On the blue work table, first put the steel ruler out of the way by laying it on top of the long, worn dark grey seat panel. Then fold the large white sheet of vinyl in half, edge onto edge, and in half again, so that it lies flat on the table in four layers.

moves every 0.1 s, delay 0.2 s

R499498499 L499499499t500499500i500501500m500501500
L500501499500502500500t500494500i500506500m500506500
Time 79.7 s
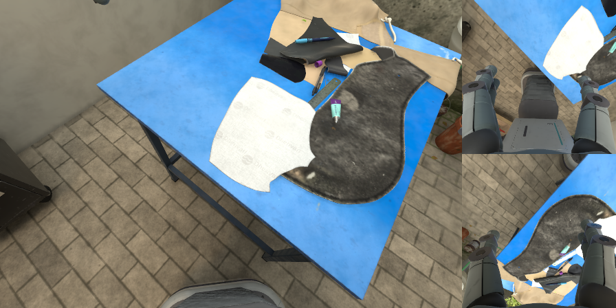C562 R607555291500600500400500491126t500425646i512574647m488574647e635498200 L485528319500600500600500509126t500575645i512426647m488426647e409486262

L503505499500506500500t500488500i500512500m500512500
L506510500500510500500t500489500i500511500m500511500
L508514501500514500500t500490500i500511500m500511500
L509517502500516500500t500493500i500511500m500511500
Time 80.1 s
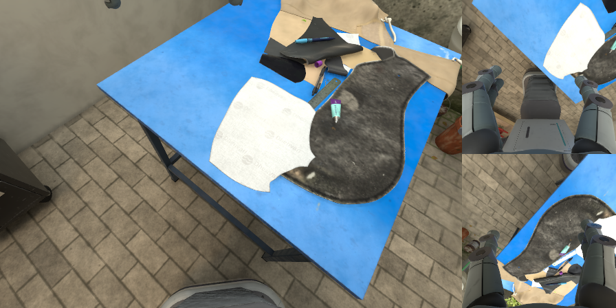C562 R607555291500600500400500491126t500425646i512574647m488574647e635498201 L488532320500600500600500498108t500563646i512438647m488438647e409488264

L509518502500518500500t500495500i500511500m500511500
L510519502500519499500t500495500i500511500m500511500
L510519502501519499500t500494500i500504500m500504500e506511511
L510519502501518500500t500492500i500504500m500504500
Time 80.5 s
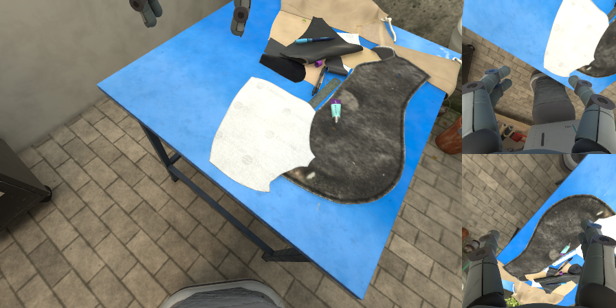C562 R606555291500600500400500491126t500425646i512574647m488574647e635498201 L492539321500600500597500474090t500557646i512450647m488450647e411493269

L510519502500518500500t500491500i500504500m500504500
L510518502500518499500t500500499i500503500m500503500
L510518502500518500500t500490499i500511499m500511499
L510519501500518500500t500499500i500501500m500501500
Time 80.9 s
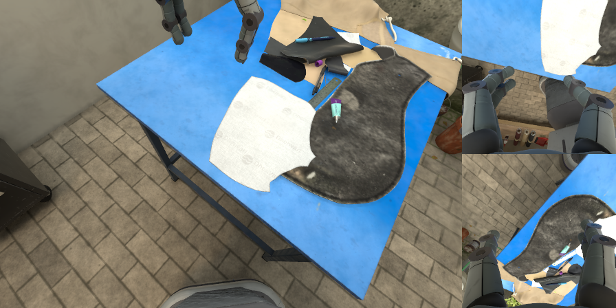C562 R606554291500600500400500491126t500425646i512574647m488574647e635497200 L497549323500600500584500445078t500549646i512455647m488455647e413497273

L510519502500518500500i500500499m500500499e509512510
L510519502500518500500t500501500i500496500m500496500e509510508
L510519502501518499500i500498500m500498500e510513511
L510519502501518499500e508516511
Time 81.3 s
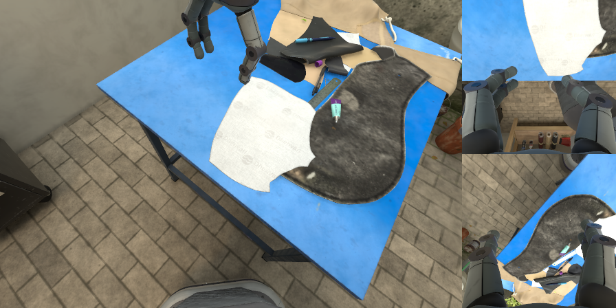C562 R606555291500600500400500491126t500425646i512574647m488574647e635497200 L501557324500600500568500427073t500547646i512457646m488457646e417502277

L510518502500518500500e509515509
L509518502500518500500e510514510
L509517502500518500500e510513508
L508515501500518500500
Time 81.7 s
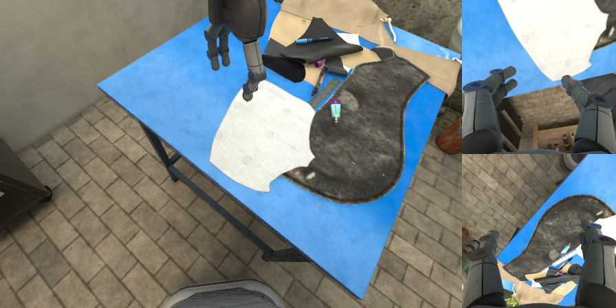C562 R606555291500600500400500491126t500425646i512574647m488574647e635497200 L506566325500600500545500411073t500546646i512456646m488456646e420507280

L508515500500518499500
L508516501501519499500
L507517502501518500500
L508520502500518500500
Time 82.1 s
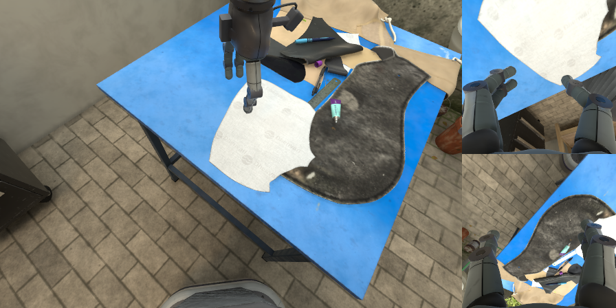C562 R606555291500600500400500491126t500425646i512574647m488574647e635497200 L510574326500600500519500402073t500546646i512456646m488456646e423513283

L510524502500518500500
L510525502500518500500e512515506
L508524501500518500500e511514505
L506521501500518500500e509516505
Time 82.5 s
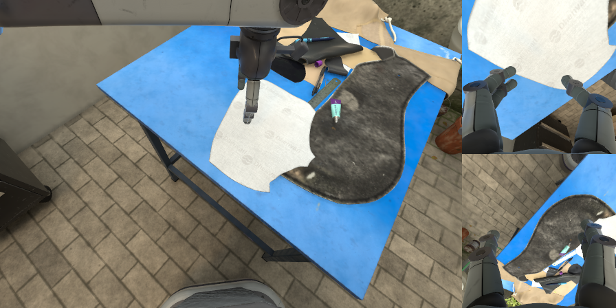C562 R606555291500600500400500491126t500425646i512574647m488574647e635497200 L515586327500600500488500401073t500546646i512456647m488456646e427519286

L505519500500517499500e506514504
L504516500500513499500
L502511500501510500500
L501505500501506500500
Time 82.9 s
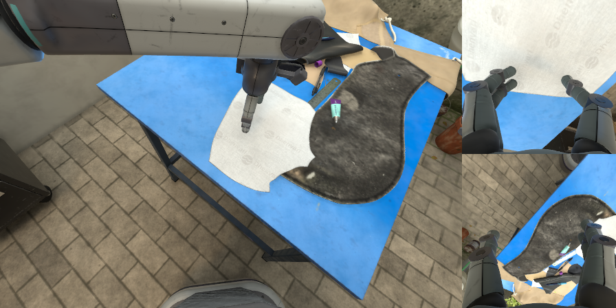C562 R606555291500600500400500491126t500425646i512574647m488574647e635497200 L517594328500600499465499406073t500546646i512456647m488456646e429524287

hold
hold
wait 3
L499497498
hold
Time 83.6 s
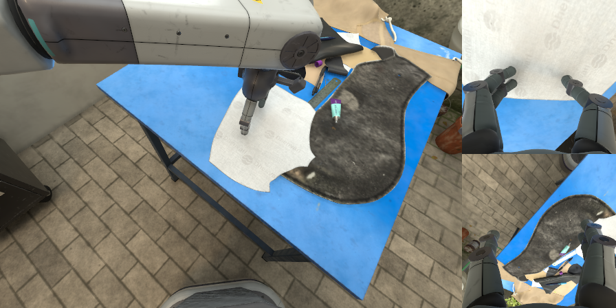C562 R606555291500600500400500491126t500425646i512574647m488574647e635497200 L517595328500600500462500408073t500546646i512456647m488456646e430525287

hold
L499498499
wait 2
L499501499
L499503499
L499504499
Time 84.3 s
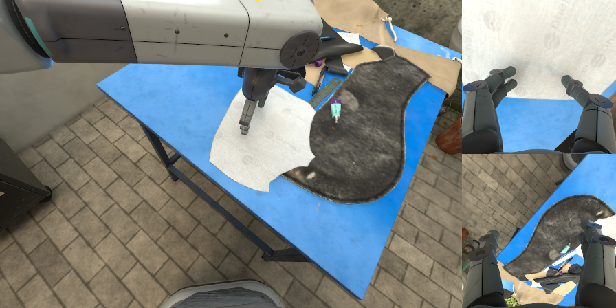C562 R606555291500600500400500491126t500425646i512574647m488574647e635497200 L517595328500600500462500408073t500546646i512456647m488456646e430525287

L499504499
L499504499
L499504499
L499504498
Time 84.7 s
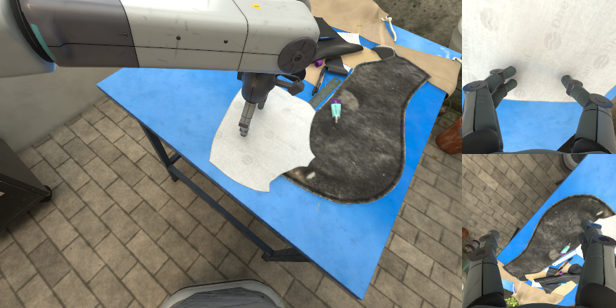C562 R606555291500600500400500491126t500425646i512574647m488574647e635497200 L517597328500600500462500408073t500546646i512456646m488456646e430526288

L499498499
L499498499
hold
hold
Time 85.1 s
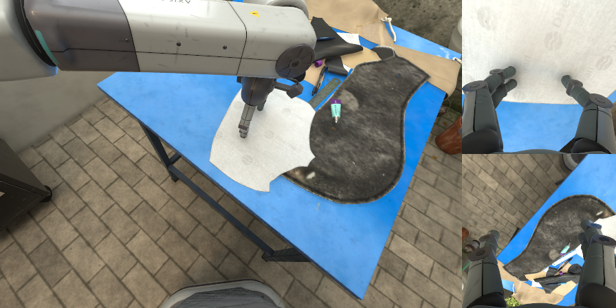C562 R606555291500600500400500491126t500425646i512574647m488574647e635497200 L517598328500600500462500408073t500546646i512455646m488455646e429527288

hold
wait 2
L496499502
L489500507
L483502513
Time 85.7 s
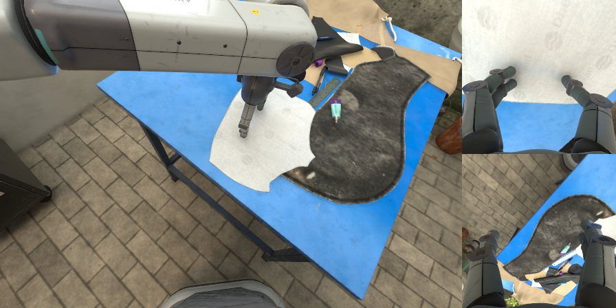C562 R606555291500600500400500491126t500425646i512574647m488574647e635497200 L517598328500600500462500408073t500546646i512455646m488455646e429527288

L479502516
L477502518
L477502518
L477501517
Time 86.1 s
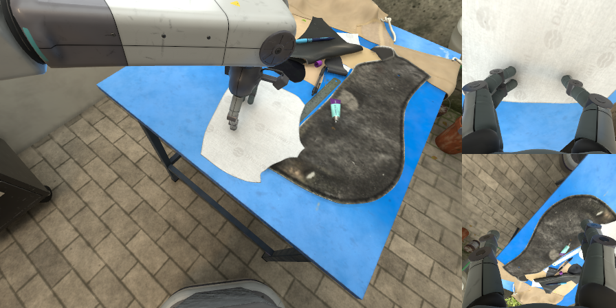C562 R606555291500600500400500491126t500425646i512574647m488574647e635497201 L508598337501600501462501408073t500546645i512456646m488456646e425528288

L477501518
L477501518
L477501518m500499501
L479501516
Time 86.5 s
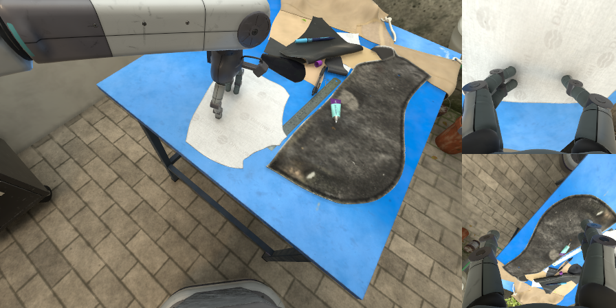C562 R606555291500600500400500491126t500425646i512574647m488574647e635497201 L500598344500600501462501408073t500546645i512456646m488456646e421530287

L483501512i500500501
L488501508m500498501
hold
hold
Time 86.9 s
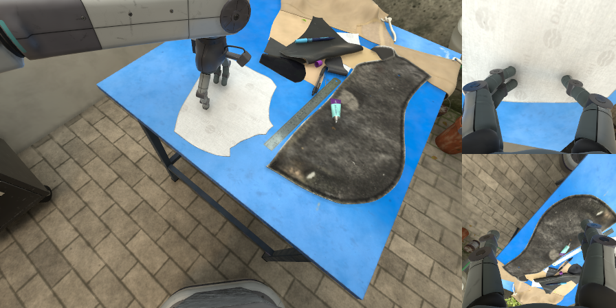C562 R606555291500600500400500491126t500425646i512574647m488574647e635497201 L493598350500600501462501408073t500546645i512456647m488456647e419531287

Lm500498500
hold
L498502499
hold
hold
Lm500498500
Li500500499
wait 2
L499500499t500499500i500501500m500499500
R497498501t500506500i500494500m500494500 L499491499t500495500i500505500m500505500
R494498503t500512500i500489500m500489500 L498480498499500500500
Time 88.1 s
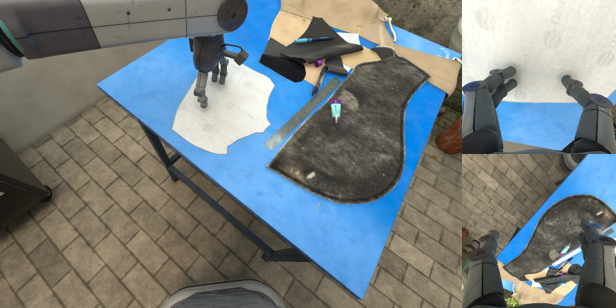C562 R606555291500600500400500491126t500425646i512574647m488574647e635497201 L493598350500600501462501408073t500546645i512456646m488456646e419531287

R493498504t500511500i500489500m500489500 L494470495499502500500t500495500i500505500m500505500
R494499503t500509499i500490499m500490499 L487466490500504500500t500495500i500505500m500505500e490484495
R494499503t500507500i500489500m500489500 L478469483500510500500t500495500i500505500m500505500e478485491
R493498503t500506500i500489500m500489500 L469475478500515500500t500495500i500505500m500505500e469491488
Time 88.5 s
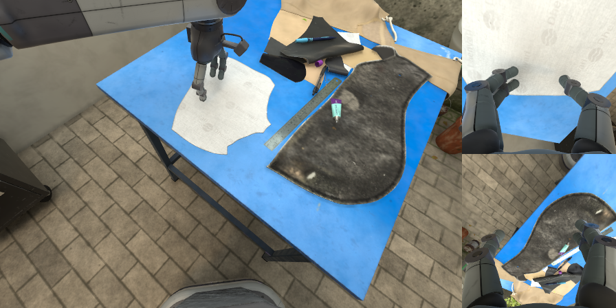C562 R604554293500600500400500491108t500437646i512562647m488562647e635497203 L491589348500600500460500408063t500540645i512461646m488460647e415526285

R493498504t500506500i500488500m500488500 L464479476499516500500t500495500i500505500m500505500e465494485
R494499504t500506500i500489498m500489498 L463480475499516500500t500495500i500505500m500505500e465495483
R495499504t500507500i500489493m500489493 L463480474499517500500t500495500i500505500m500505500e465497481
R494498504t500508500i500488487m500488487 L462480473499517500500t500495500i500504500m500505500e465499479
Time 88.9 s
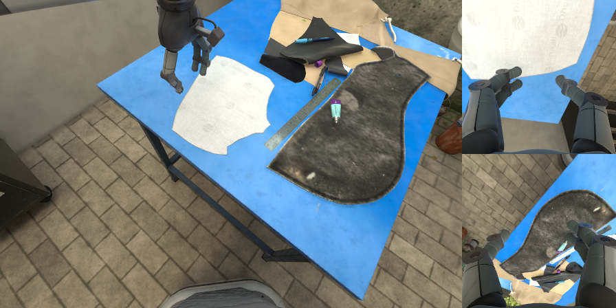C562 R602555295500600500400500491084t500446646i512546646m488546646e636496206 L476578338500600500439500421050t500534646i512467646m488467647e399522278

R494498503t500509498i500488486m500488486 L463480474499516500500t500495500i500505500m500505500e468499478
R494499504t500509494i500489491m500489491 L462480474499517500500t500495500i500504500m500505500e470499477
R494498504t500509491i500491496m500491496 L464481475499516500500t500495500i500504500m500505500e473500477
R494499503t500510488i500497499m500497499 L468483478499514500500t500495500i500504500m500505500e478500479
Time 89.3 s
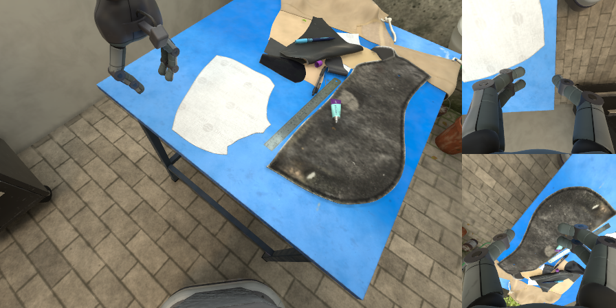C562 R600555297500600500400500491060t500455645i512532633m488532633e635495209 L461570328500600500423500437040t500528646i512472646m488472647e383520267

R496499502t500511489i500496499m500496499 L475486483499511500500t500495500i500504500m500505500
Rt500509493 L483490488500507501500t500495500i500504500m500505500
Rt500507497 L492496494500503501500t500495500i500504500m500505500
Rt500499503 Lt500495500i500504500m500505500
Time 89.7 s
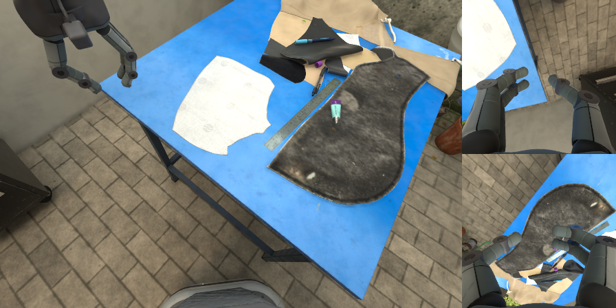C562 R598555299500600500400500491041t500468631i512526631m488526631e635495212 L449565321500600499412500453029t500522646i512476646m488478647e375521259

Rt500501502i500494498m500494498 Lt500495500i500504500m500505500
Rt500503499i500500501m500500501 Lt500495500i500504500m500505500
Ri500501501m500501501 Lt500495500i500504500m500505500
Lt500495500i500504500m500505500
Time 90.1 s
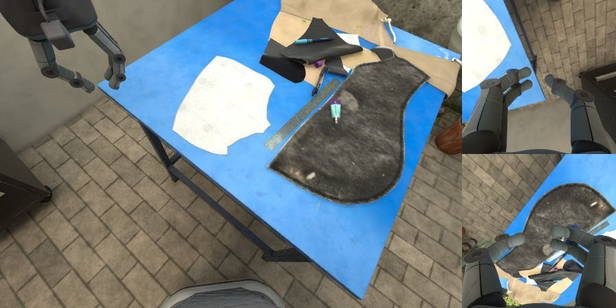C562 R598555299500600500400500491034t500471632i512522630m488522630e635495212 L448564320499600499411499454017t500516645i512481646m488483647e375521259

R500498498 Lt500495500i500504500m500505500
R500497497 Lt500495500i500504500m500505500
Lt500495500i500504500m500505500
Lt500496500i500504500m500505500
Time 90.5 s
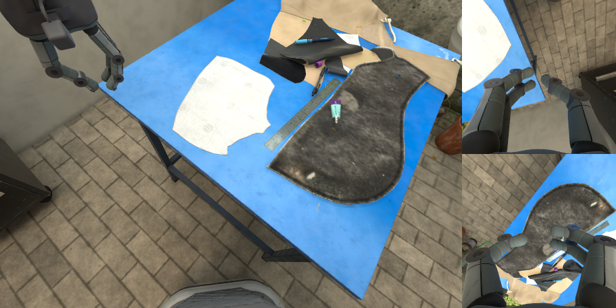C562 R598555299500600500400500491033t500474630i512524631m488524631e635495211 L448564320499600499411499454006t500510646i512485646m488489647e375521259

R499498499 Lt500497500i500504500m500505500
Li500504500
Li500504500
R498499499501500501500 Li500504501
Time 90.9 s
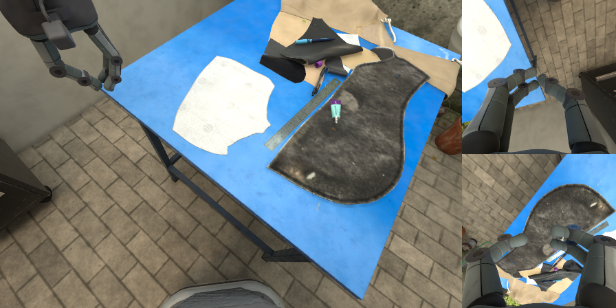C562 R598555299500600500400500491033t500474630i512524631m488524631e635495211 L448564320499600499411499454000t500506646i512490646m488494647e375521259

R495500500501499503500 Li500504500
R492502502502498506500 Lt500492496i500505498m500507497
R488503505503498509500e505509504 Lt500487493i500508495m500511495
R484503507505498512500e505509503 Lt500483491i500511494m500514493
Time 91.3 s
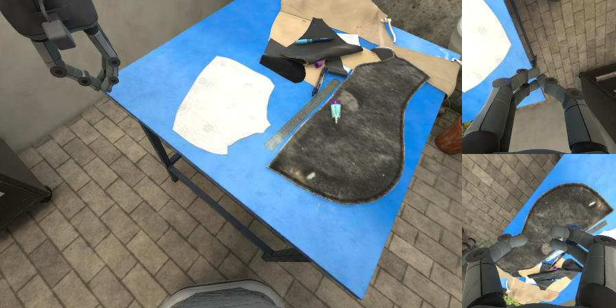C562 R597555299497600501401497490033t500474630i512524631m488524631e637497211 L448564320499600499411499454000t500506646i512494647m488495647e375521259

R480503509506498514500e508513504 Lt500486492i500509495m500512494
R477502510507498516500e510517505 Lt500492496i500505498m500508496
R473501512508497519500e511520506 Lt500499499i500499500m500502499
R469498515509498522500e512523506 Lt500501500i500498501m500500499
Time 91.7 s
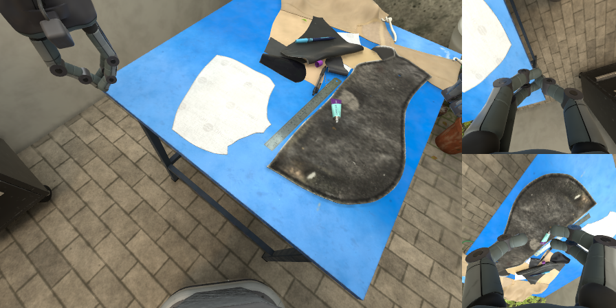C562 R587557304474596509404476485033t500474630i512524631m488524631e640502211 L448564320499600499411499454000t500502644i512496645m488497646e375521259

R467494517511499524500e512526508
R465490519511500525500e513530509 Lm500501499
R463485520512501526500e512532512
R464482522511502527500e511534515
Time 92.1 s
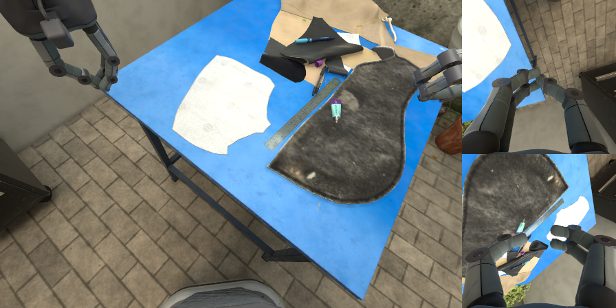C562 R572555313443579522418447477033t500474630i512524631m488524631e645513213 L448564320499600499411499454000t500504644i512494646m488496646e375521259

R465478525511504529500
R467477526510506529500 Li500501500
R470476527508508528500
R471477528506510527500
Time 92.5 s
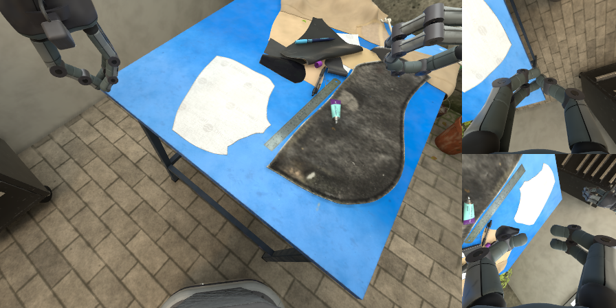C562 R557545324418544537445422470033t500474630i512524631m488524631e649527219 L448564320499600499411499454000t500504644i512494646m488496646e375521259

R472481529504511525500
R473487530500512523500
R472494530496513520500e493535538
R469504527493513516500e489531539
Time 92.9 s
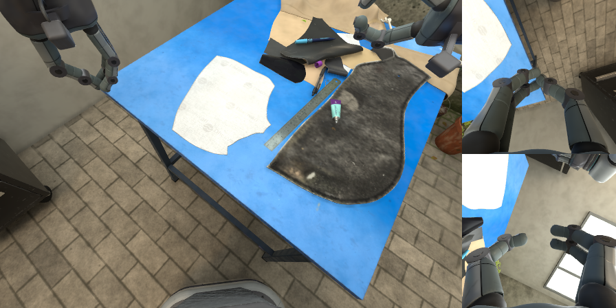C562 R546537337414513550470409472033t500474630i512524631m488524631e649542231 L448564320499600499411499454000t500504644i512494646m488496646e375521259

R462512525491513512500e485528544
R461522521490512504500e482523543
R465526516494511495500
R471529512499510484500e481512536
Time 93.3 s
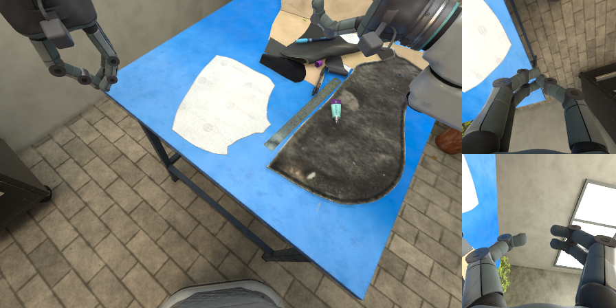C562 R531542350425503566486402489033t500474630i512524631m488524631e644553247 L448564319499600499411499454000t500504644i512494646m488496646e375520258

R482525510504509477500e484507529
R491521508507506472500e486504523
R496518506507504470500e487502520
R499523505504502468500e486500521
